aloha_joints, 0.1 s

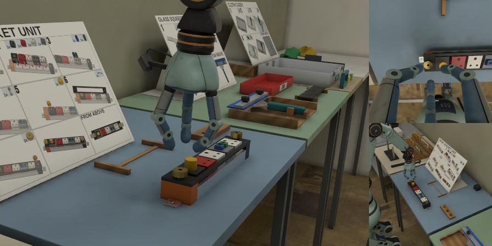R joints -10 7 126 -4 34 134, 358 60 906, 6 0 -100, -53 -85 -3, 38, tips 0 -25 147, 24 19 148, -22 13 147. Torso joints 220. Base. Camera 28 750 1145, 42 -87 -26, -89 -45 6
[-0.167, 0.120, 2.204, -0.068, 0.585, 2.347, 0.27, 0.000, -0.025, 0.147, 0.024, 0.019, 0.148, -0.022, 0.013, 0.147, 0.220, 0.000, 0.000, 0.000]

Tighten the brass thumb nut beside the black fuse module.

[-0.134, -0.029, 2.244, -0.076, 0.596, 2.026, 0.25, 0.000, -0.025, 0.147, 0.023, 0.014, 0.147, -0.022, 0.014, 0.147, 0.220, 0.000, 0.000, 0.000]
